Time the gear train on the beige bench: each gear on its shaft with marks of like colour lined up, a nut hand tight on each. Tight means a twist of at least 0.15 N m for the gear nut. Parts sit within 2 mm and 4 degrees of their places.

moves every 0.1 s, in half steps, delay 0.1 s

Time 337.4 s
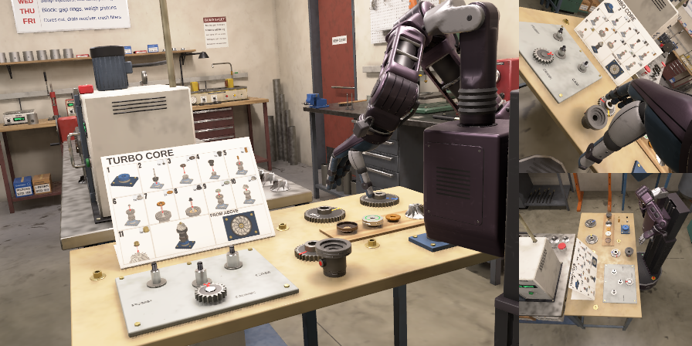C513 R538563474500600500439500580081t513490603i518589604m503590605r489590602l476588586e584491508

hold
R500498500
R500490500e500490500
R500480500e500478500
R500470500e498468499
R500462500e500462500
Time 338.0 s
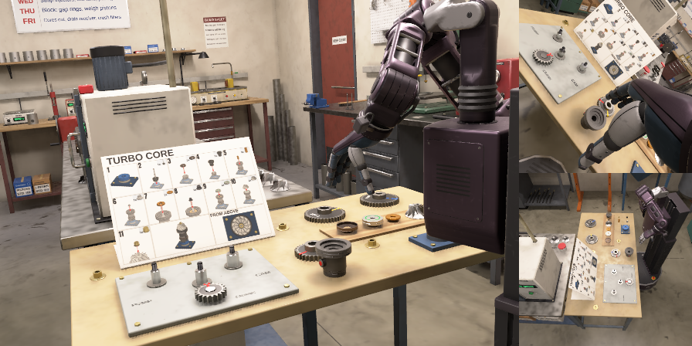C513 R539560474500600500439500579081t513490603i518589604m503590605r489590602l476588586e584488509

R500454500e502458501
R500448500e503456502
R500450500e502456501
R498456499e500456500
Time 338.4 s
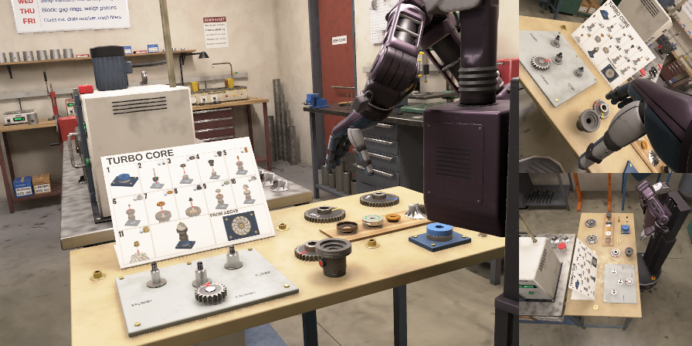C513 R539551474500600500439500579081t513490603i518589604m503590605r489590602l476588586e584480509

R498458499e498458499
R500458500e500458500
R500456500e502456501
R500456500e502456501
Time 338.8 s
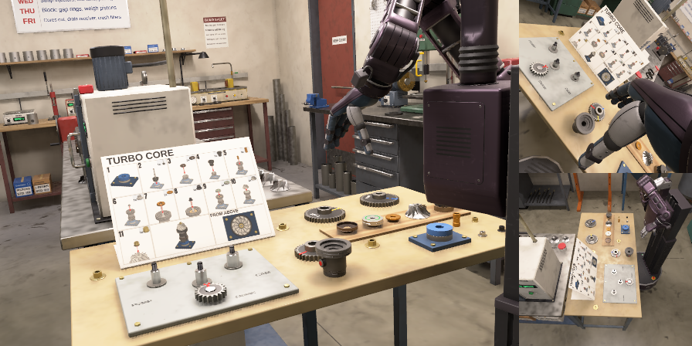C513 R539541473500600500439500579081t513490603i518589604m503590605r489590602l476588586e584471509

R500458500e500458500
R500462500e500460500
R499460502e500460500
R499460502e500460500
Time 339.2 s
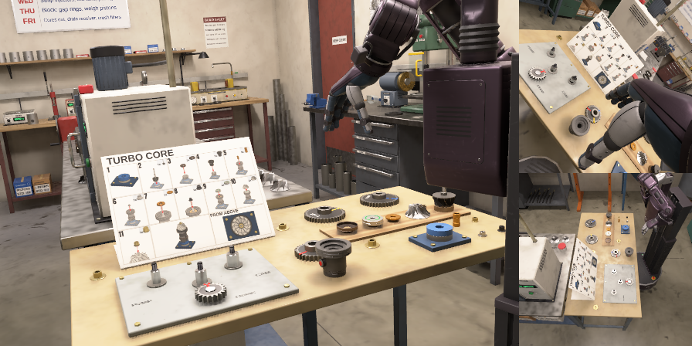C513 R539532474500600500439500579081t513490603i518589604m503590605r489590602l476588586e585462509

R500460500e498460499
R500460500e498458499
R498458499e498458499
R498458499e500458500
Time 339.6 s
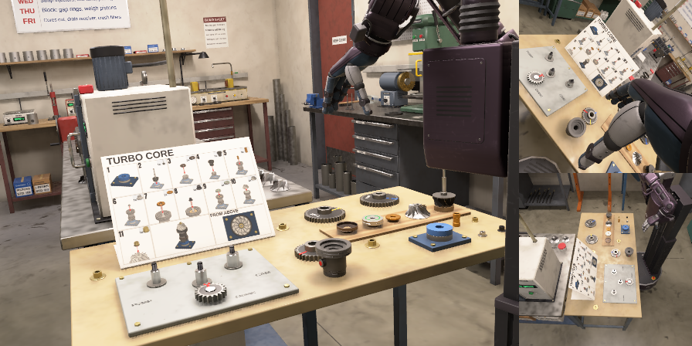C513 R539524474500600500439500579081t513490603i518589604m503590605r489590602l476588586e585453509

R500460500e500458500
R500456500e500456500
R500456500e500456500
R500458500e500458500
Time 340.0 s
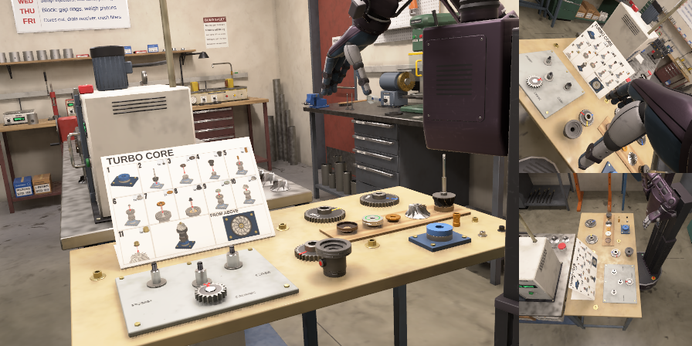C513 R538515474500600500439500579081t513490603i518589604m503590605r489590602l476588586e585444509

R500460500e500458500
R500464500e498458499
R500472500e495462496
R500482500e497474498
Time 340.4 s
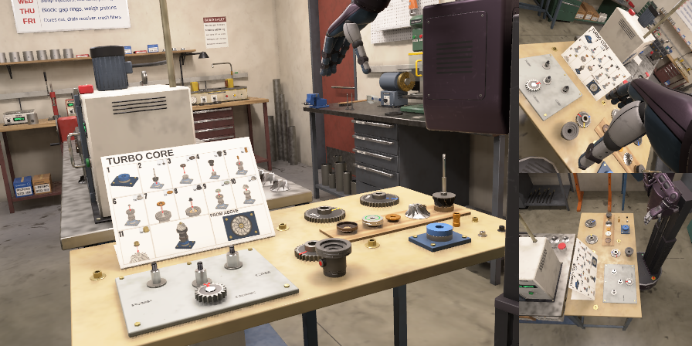C513 R539506474500600500439500579081t513490603i518589604m503590605r489590602l476588586e584435509

hold
hold
hold
hold
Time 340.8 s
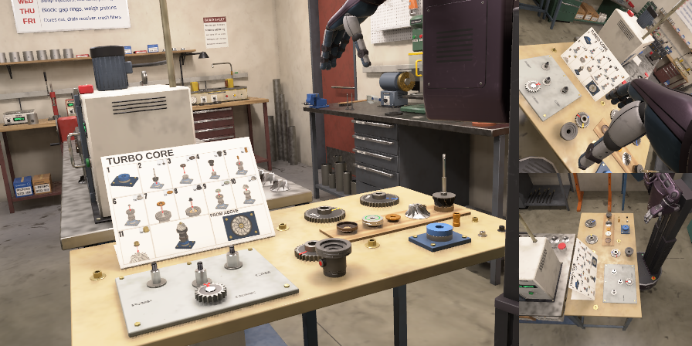C513 R539504474500600500439500580081t513490603i518589604m503590605r489590602l476588586e584432508

hold
R498498499
R498502496493504500500
R497510490478510499500
R493518482461520498500e489512531
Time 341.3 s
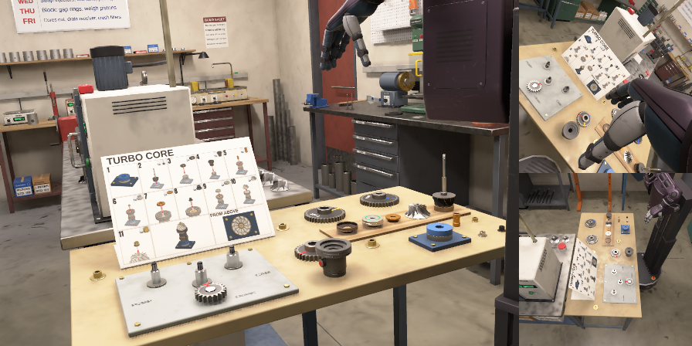C513 R538504473500600496441503581081t513490603i518589604m503590605r489590602l476588586e584432509

R489524474445530496500e486518542
R484524468430542492500e482526554
R480520460417554487500e477536566
R471512455406566481500e475548576
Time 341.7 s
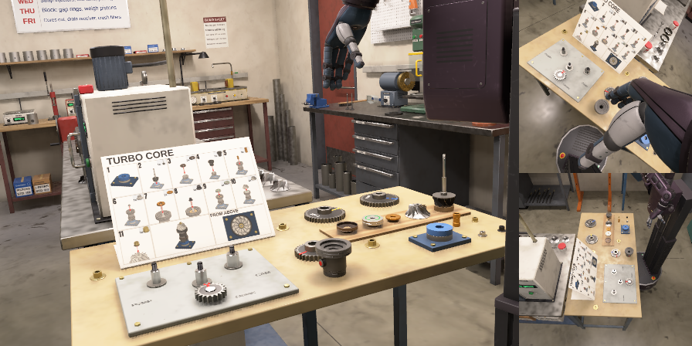C513 R536509465498589455463541583081t513490603i518589604m503590605r489590602l476588586e580436517

R460502457397580474500e474562583
R443492466390594463500e476576587
R427486484384606451500e478588589
R410490509381614439500
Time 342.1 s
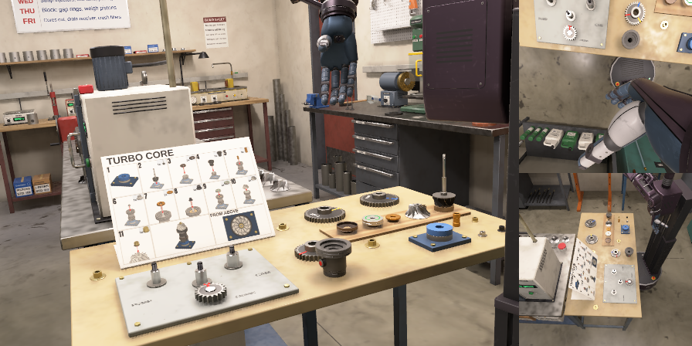C513 R525507456468539414519592534081t513490603i518589604m503590605r489590602l476588586e575448533

R396504541379620428500
R389528573379622418500
R391562603377622411500
R405604624379622408500
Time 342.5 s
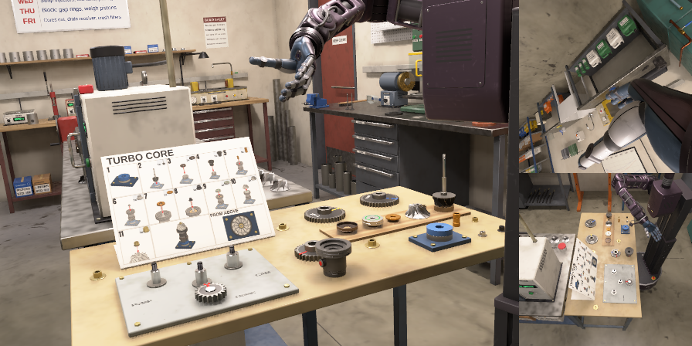C513 R501509468413509452545551427081t513490603i518589604m503590605r489590602l476588586e572471550

R430646638385622407500e520638543
R466682643392622407500e531628531
R506708640398622409500e537624521
R544716630407620414500e542606514
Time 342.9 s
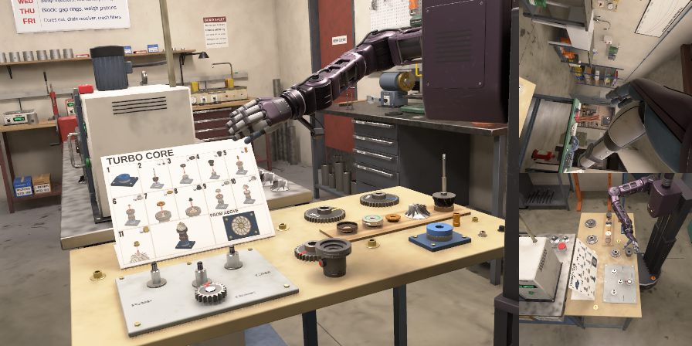C513 R489543499419558509466466412081t513490603i518589604m503590605r489590602l476588586e576500559

R574704617423614423500e540580510
R592674600439604435500e538558509
R598648585451594445500e534542508
R595618570464582455500e528530506
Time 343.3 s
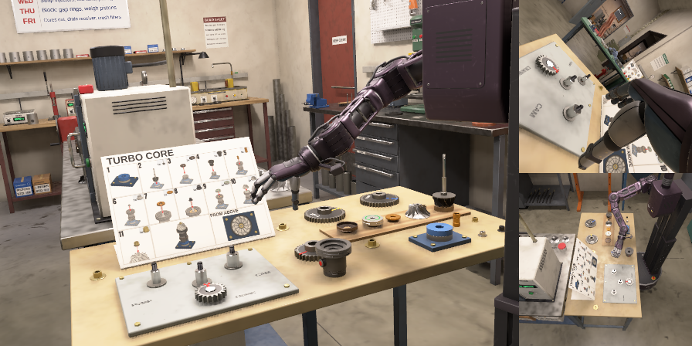C513 R506585523472595511405473488081t513490603i518589604m503590605r489590602l476588586e585518562

R583590553477568465500e522522504
R568564539485552473500e515514504
R547540524491534483500e509508502
R524520511496518489500
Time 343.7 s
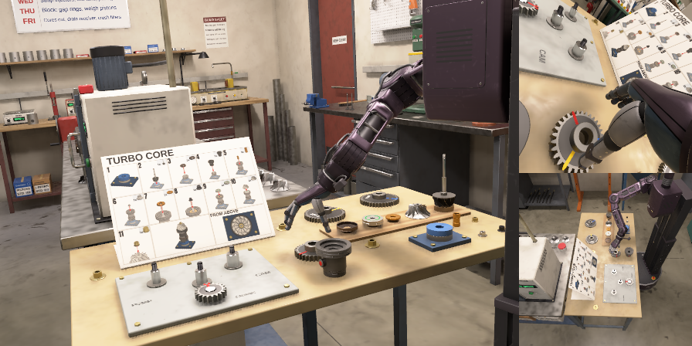C513 R524602533497600501406497534081t513490603i518589604m503590605r489590602l476588586e590524563

R506506502
hold
hold
R500498497
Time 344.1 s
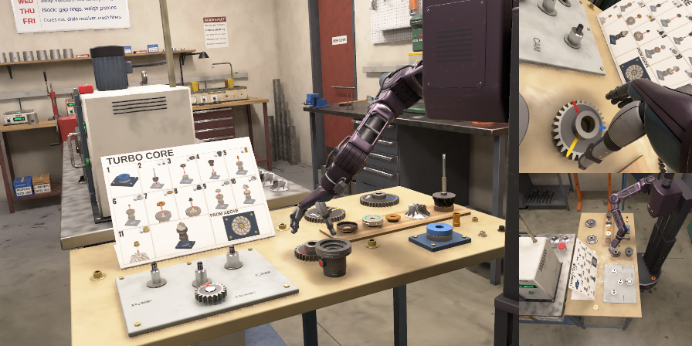C513 R526604534500600500408500539081t513490603i518589604m503590605r489590602l476588586e591524563

hold
Rr500496501
Ri501500500m501500500r500476499l501487505
Ri502500500r501449481l504461502
Rm502500500r502449459l506446482
Rr502469458l504459462
